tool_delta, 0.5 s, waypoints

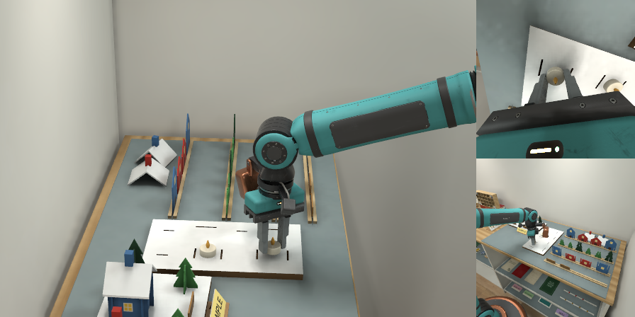R 85 845 1354, 0 100 0, -89 0 -46, 32. Base. Camera 893, 1 44 90, 100 -2 0

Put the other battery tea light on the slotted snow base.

R501500504500501498496 B500500500
